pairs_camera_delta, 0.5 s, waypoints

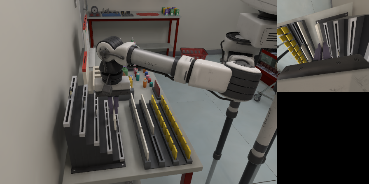R -87 63 742, -2 85 52, -98 8 -16, 5. Base. Camera 656, 3 -86 -52

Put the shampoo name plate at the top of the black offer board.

position x=-126 y=-54 z=-38 rotation rx=-0.4 ry=-0.2 rz=+0.3 grip=-5
